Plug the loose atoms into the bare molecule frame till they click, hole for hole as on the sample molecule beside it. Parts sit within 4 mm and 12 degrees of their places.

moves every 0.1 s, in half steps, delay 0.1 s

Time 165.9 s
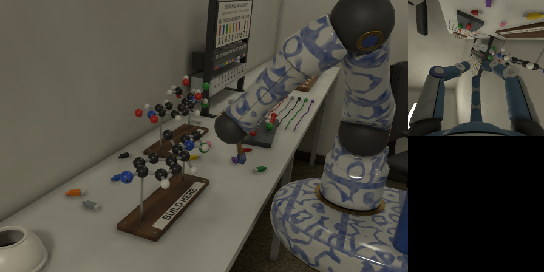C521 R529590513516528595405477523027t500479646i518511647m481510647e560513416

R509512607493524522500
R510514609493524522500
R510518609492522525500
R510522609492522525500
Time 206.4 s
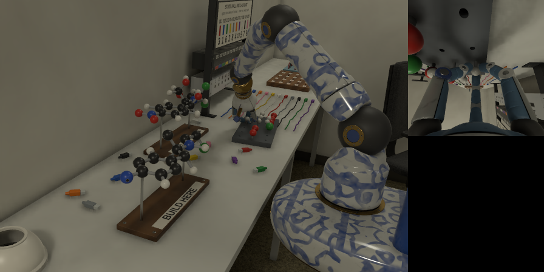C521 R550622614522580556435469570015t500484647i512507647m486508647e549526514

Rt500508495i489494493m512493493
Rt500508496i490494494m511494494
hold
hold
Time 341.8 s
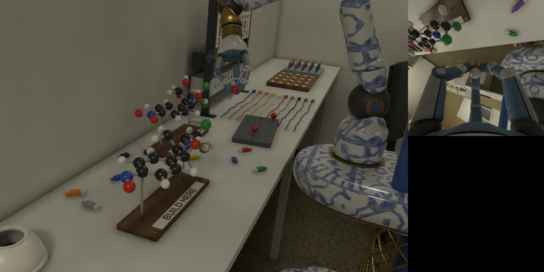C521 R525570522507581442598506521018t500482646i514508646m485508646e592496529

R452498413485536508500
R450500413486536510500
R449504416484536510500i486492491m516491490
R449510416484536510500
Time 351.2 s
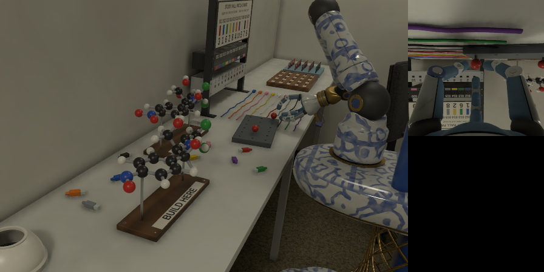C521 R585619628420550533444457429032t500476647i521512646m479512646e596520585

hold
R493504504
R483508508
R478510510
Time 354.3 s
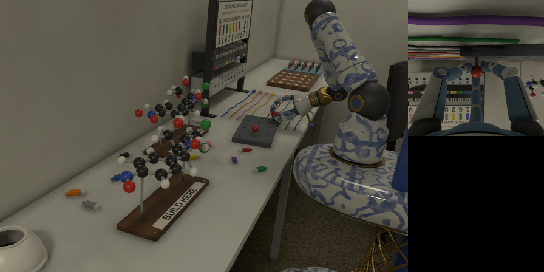C521 R579620631420550533444457429019t500484646i516509646m485509646e592521584

R496466499517480486500
R489464498528470479500
R485460497535460473500
R481458496540454470500
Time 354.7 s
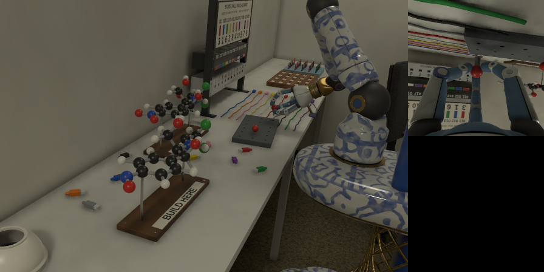C521 R578613630421555528452473417019t500484646i516509646m485509646e591515578

R478462493542450471500
R478466493541448474500
R476468493540448476500e491482461
R476470493542446478500
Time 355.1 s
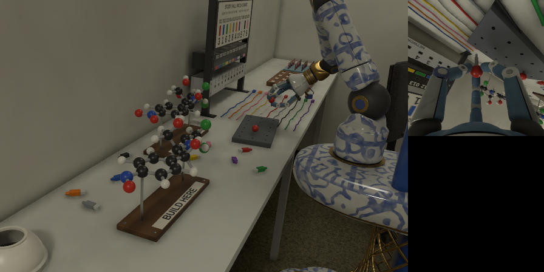C521 R573605628426564518484509402019t500484646i516509646m485509646e590508567

R475472492540444480500
R475474492540444480500
R473474492539444482500
R475476490539444484500
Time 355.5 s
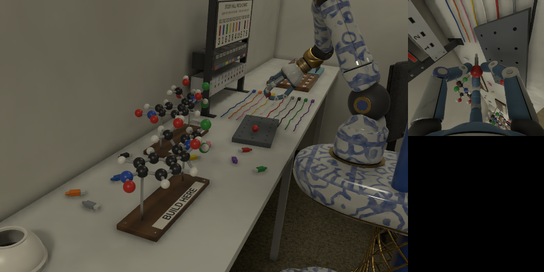C521 R568599626431572509529539412019t500484646i516509646m485509646e590504560

R475478490539444484500
R475480490538442487500
R475480490538440487500
R473480492538440489500
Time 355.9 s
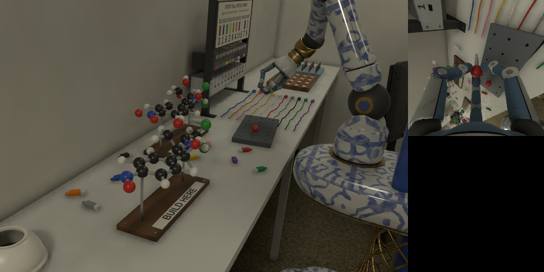C521 R563595624438578503566555448019t500484646i516509646m485509646e591502555

R473480490536440489500
R475484490535440490500e496494484
R475484490535440492500e498494484
R475484490535440492500e503494485
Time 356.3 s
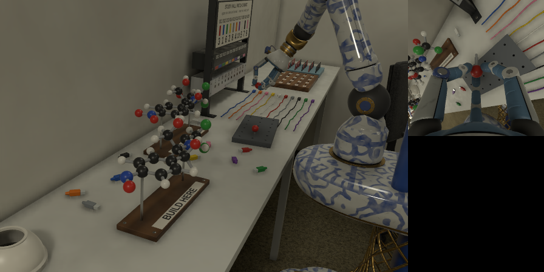C521 R557591622445583499583555500019t500484646i516509646m485509646e591500551

R475484490535440492500
R477486489533442492500
R486490493520464497500
hold
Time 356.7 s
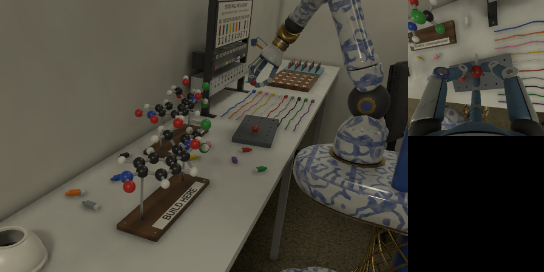C521 R552588620451587498574543551019t500484646i516509646m485509646e592499548

R500500500500500500500
hold
R498500500502496500500
R491494496516474496500
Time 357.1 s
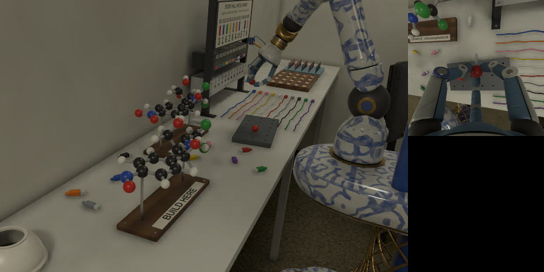C521 R551587619451587498572541556019t500484646i516509646m485509646e592498548

R481488490527450493500
R474486488533438492500
R473486490535438492500
R474488488533438490500
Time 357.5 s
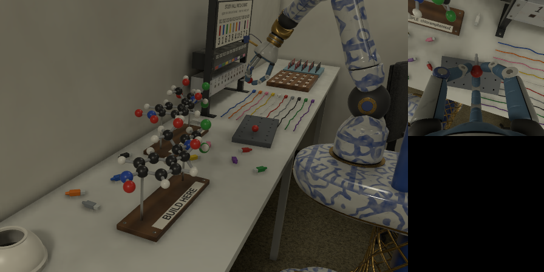C521 R548585618456590499551526582019t500484646i516509646m485509646e593498546

R476488487533438490500
R474488488533436490500
R474488488533436490500
R474490488531438491500
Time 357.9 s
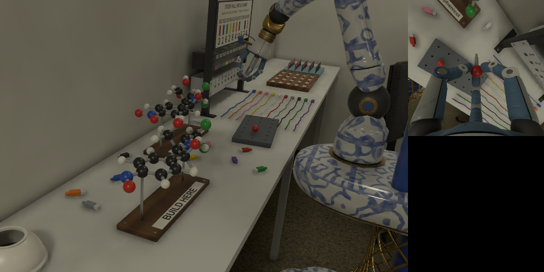C521 R543583615462593502506500600019t500484646i516509646m485509646e595496543

R476488485530438489500t500511495m514491491
R476488487532438486500
R474490486532438486500
R474492486529438485500
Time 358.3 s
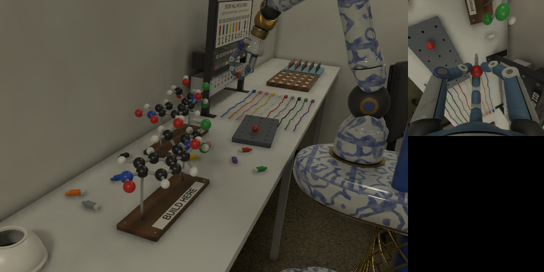C521 R538581612468594508458478588018t500484646i516509646m486508645e595496541

R476490485529438483500
R474490486531438482500
R474490486530438480500
R473492482528438479500
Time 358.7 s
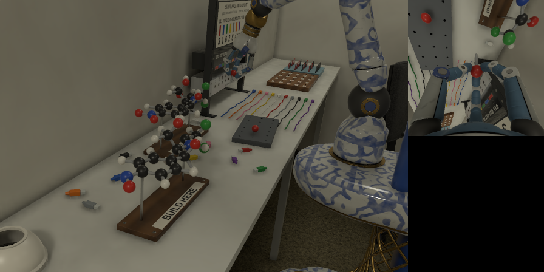C521 R532579610474595517420469551018t500484646i516509646m486508645e596495538

R475492483527440477500
R475492481529440475500e488502482
R473490480528440473500
R470490478526442471500
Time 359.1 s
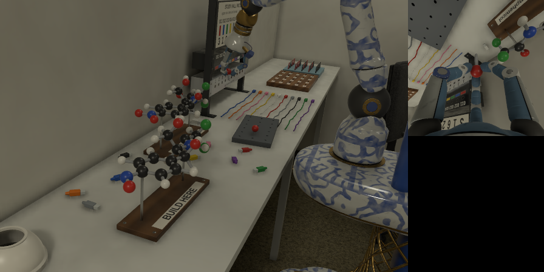C521 R527577606481594527402480502018t500484646i516509646m486508645e594495535

R470490478525444469500m513492493
R471490474524450470500
R473490474520456473500
R476490477515466478500
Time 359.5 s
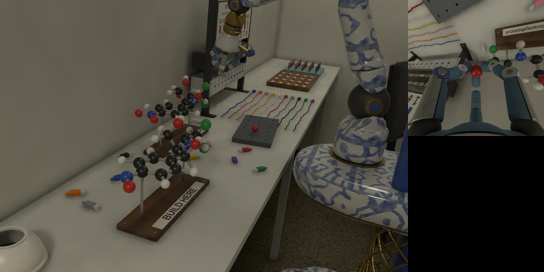C521 R520574602489592538409506459018t500484646i516509646m486508645e591496532

R481492482510478483500
R489496488506490492500
R499500496501498498500
hold
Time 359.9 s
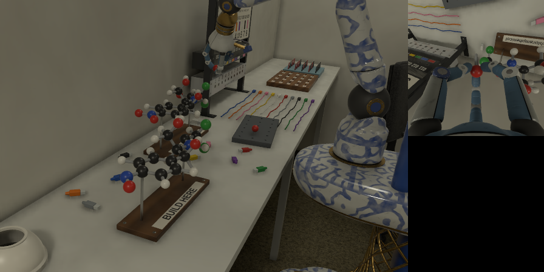C521 R516573598492589544420521444018t500484646i516509646m486508645e589497530

R500500500500500500500
hold
B500503500
B500507500
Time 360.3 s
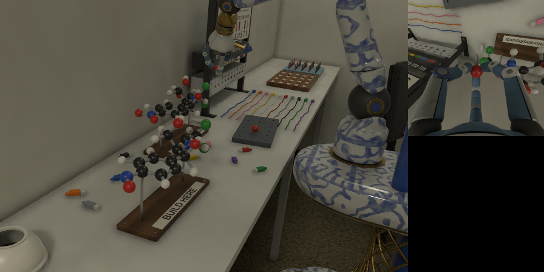C521 R516573598493589545420521444018t500484646i516509646m486508645e589497530

B500512500
B500516500
B500521500
B500525500
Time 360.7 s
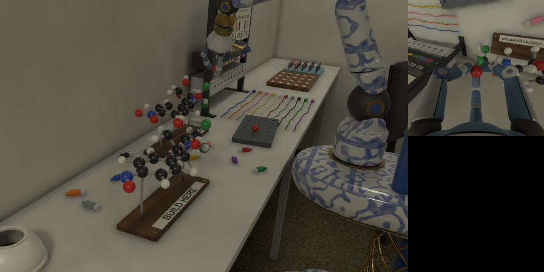C521 R514573593493589544420521444018t500484646i516509646m486508645e587497526

B500530500
B500534500
B500538500
B500540501
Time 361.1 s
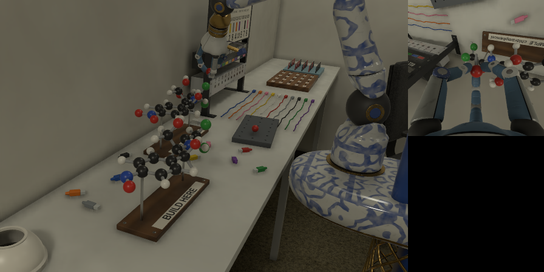C521 R509573582493589544420521444018t500484646i516509646m486508645e582497514

B500544501
B500547500
B500549500
B500551500
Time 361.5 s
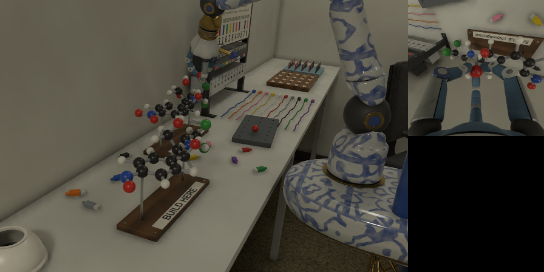C521 R502573564492589544420521444018t500484646i516509646m486508645e574497496

B500553500
B500554500
B500555501
B500555501
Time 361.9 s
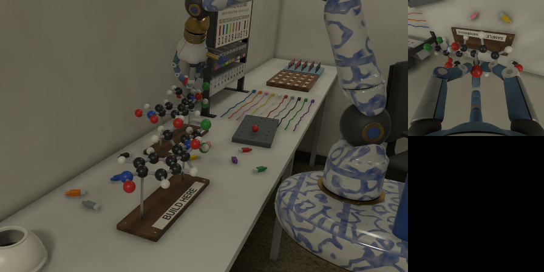C521 R492573542492589544420521444018t500484646i516509646m486508645e565497475

B500555500
B500555500
B500553500
B500552500
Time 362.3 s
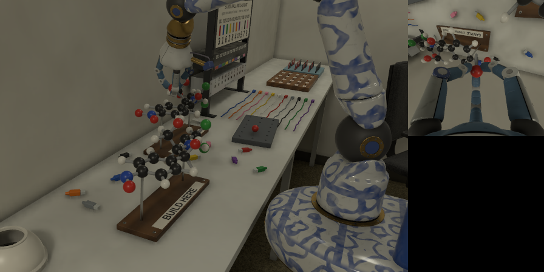C521 R483573519492589544420521444018t500484646i516509646m486508645e555497452

B500551500
B500549501
B500546501
B500543500
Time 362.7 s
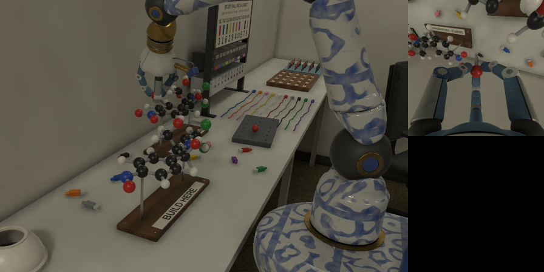C521 R474573498492589545420521443018t500484646i516509646m486508645e546497431

B500540500
Rt501512495i484491491m512492494 B500536500
B500532500
B500529500
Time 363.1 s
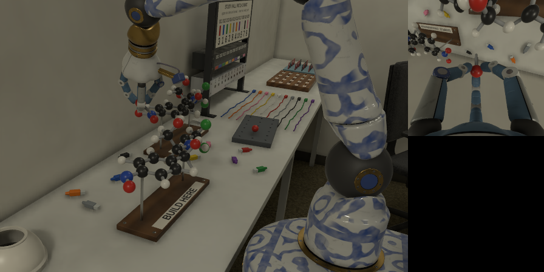C521 R467573482492589545420521443019t500484646i516509646m485508645e539497415

Rt501512494m513492493 B500525500
B500520500
B500515500
B500510500
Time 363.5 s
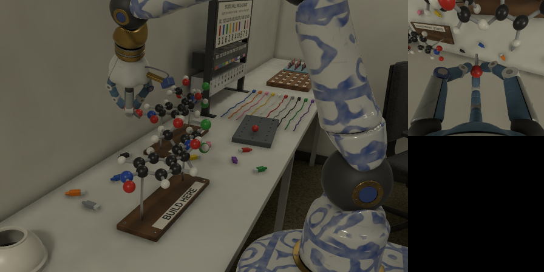C521 R462573471492589545420521443018t500484646i515509646m485508646e535497404

B500506500
hold
hold
hold
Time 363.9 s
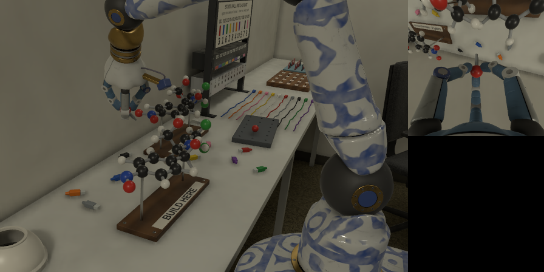C521 R461573469492589545420521443018t500484646i515509646m485508646e534497402

R493510487499500494500
R486522475497502488500
R473532465497504480500
R468538460495504472500
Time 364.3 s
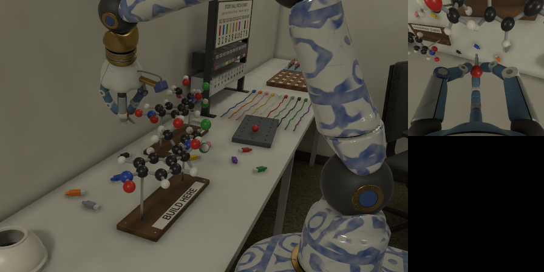C521 R460575466497590544421524444018t500484646i515509646m485508646e531498401

R463540457494506468500
R463540457496506466500
R467540458496506466500
R471542458494506466500
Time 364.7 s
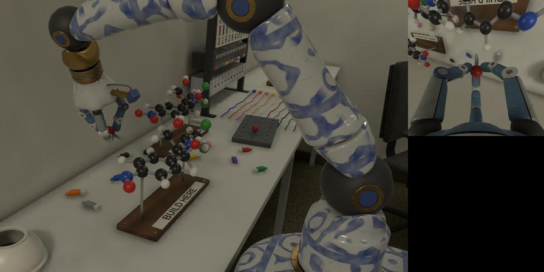C521 R453583457520589540426541446018t500484646i515509646m485508646e513509400

R478542458494506466500
R485542456494508466500
R496540458497508470500
R505536462498506474500
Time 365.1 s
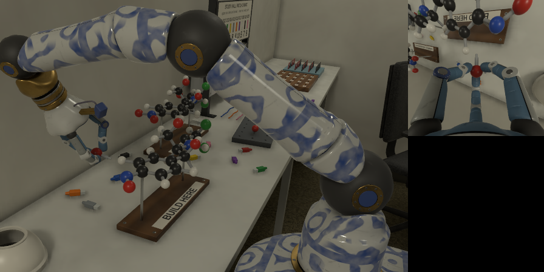C521 R448592447544583535436556447018t500484646i515509646m485508646e497527400

R515524470497506480500
R520514481497504486500
R514506490499502494500
hold
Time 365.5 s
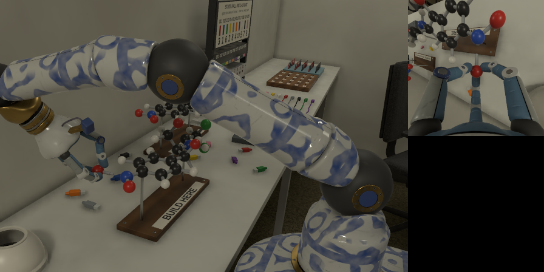C521 R451598441558575531444565449018t500484646i515509646m485508646e491535399

hold
R500498502
R502498501
R508500500499504496500
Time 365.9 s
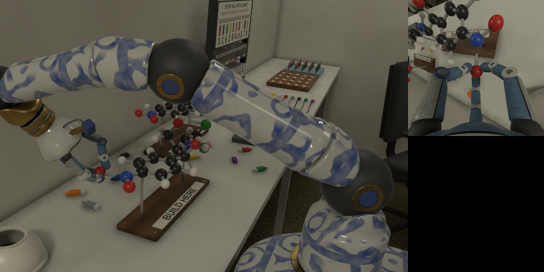C521 R452598440558575531444565449018t500484646i515509646m485508646e492535399

R512500499499506494500
R510500500499504496500
R508500500
R506500499
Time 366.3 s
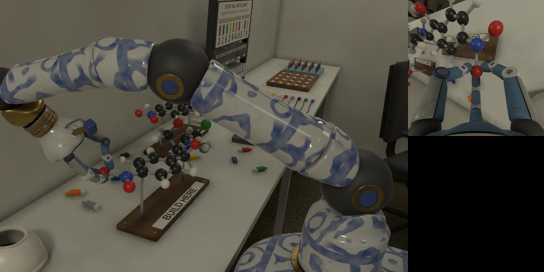C521 R454598440561573529444566450018t500484646i515509646m485508646e491535400

R508500498
R508500498
R508498498
hold
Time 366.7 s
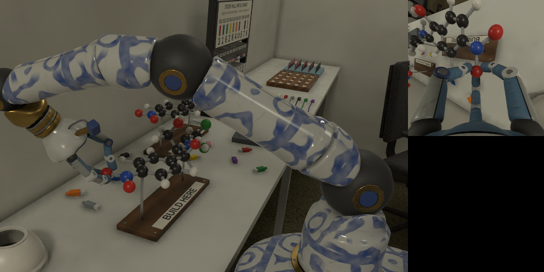C521 R456598440561573529444566450018t500484646i515509645m485508646e492533399

hold
hold
R510500498t501522487i474484481m525486483
R519500495t501533476i462477464m538479466
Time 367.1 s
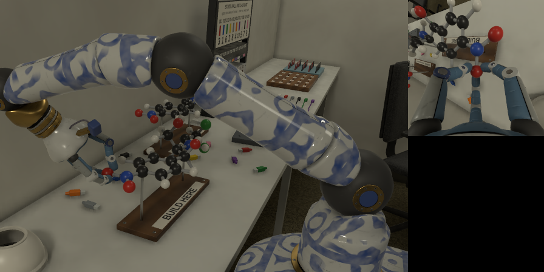C521 R456598439561573529444566450018t500484646i515509645m485508646e493532399

R523500494t501536472i460475458m541476459
R525500494i460475460m542475458
R525500494t500533475
hold
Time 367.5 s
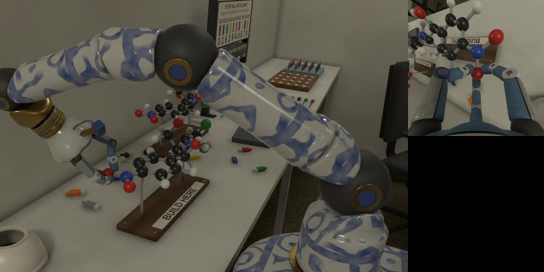C521 R457598439560574530444566450017t500488644i512512644m484511646e495529398

Ri463473461
hold
R516500498t500525483i471479474m538479471
R510498500500502498500t500509495i489492493m516491493
